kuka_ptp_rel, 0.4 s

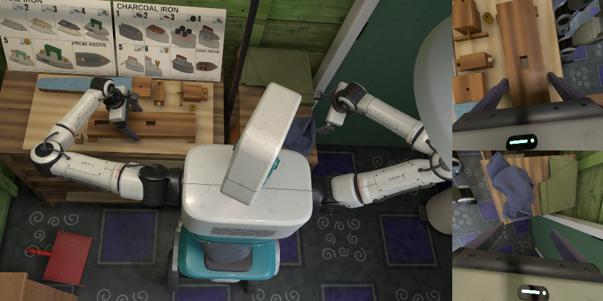R joints -4 129 18 133 -71 62 -21, 387 -301 273, 34 -6 -94, 90 -29 34, 128. L joints 53 78 -65 101 -81 73 -70, 406 358 53, 1 -34 -94, -100 -4 0, 114. Torso joints 370. Base. Camera -305 151 1425, 41 -9 -91, 3 -99 11

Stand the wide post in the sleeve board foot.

R: PTP_REL {A1 -0.08, A2 0.05, A3 0.04, A4 -0.05, A5 0.02, A6 -0.02, A7 -0.01}
L: PTP_REL {A1 4.21, A2 0.32, A3 3.49, A4 -1.87, A5 4.47, A6 7.08, A7 13.16}
